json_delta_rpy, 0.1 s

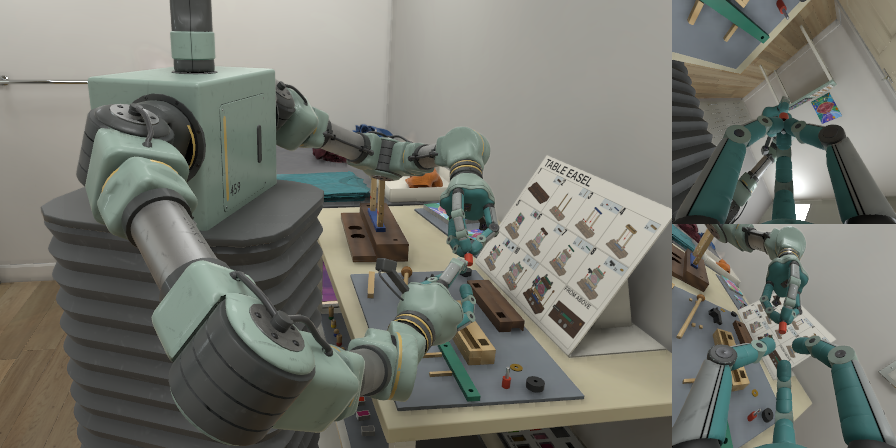R 444 10 201, 26 96 9, 93 -28 25, 24, tips 0 -20 146, 17 10 146, -17 10 147. L 456 103 222, 12 -85 -51, 99 14 0, 0, tips 0 8 146, 8 -4 146, -6 -4 146. Base. Camera 478 -814 571, -25 91 -33, 96 27 2

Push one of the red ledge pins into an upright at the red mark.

{"right": {"position": {"x": 2.7, "y": 10.3, "z": 1.0}, "rotation": {"roll": 0.1, "pitch": 0.1, "yaw": 0.1}}}
